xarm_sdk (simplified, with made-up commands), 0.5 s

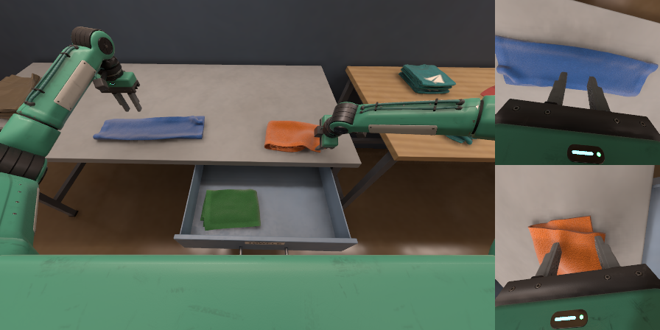R 646 -288 831, 42 0 -91, -91 6 -42, 55. L 691 419 959, 0 0 -100, 0 100 0, 34. Base. Head 0 54. Camera 129 0 1388, 58 0 -81, 0 -100 0
right.set_servo_cartesian([645.8, -287.6, 831.4, -155.4, 1.4, -93.5])
right.set_gripper_position(428)
left.set_servo_cartesian([691.3, 419.4, 958.5, -180.0, -0.1, -179.8])
left.set_gripper_position(261)
base.move(0.0, 0.0, 0.0)
head.move(0.0, 54.3)

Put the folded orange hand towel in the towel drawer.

right.set_servo_cartesian([645.6, -287.3, 829.0, -155.4, 1.4, -93.4])
left.set_servo_cartesian([691.2, 419.4, 958.7, -179.9, -0.1, -179.8])
base.move(0.1, 0.1, 0.0)
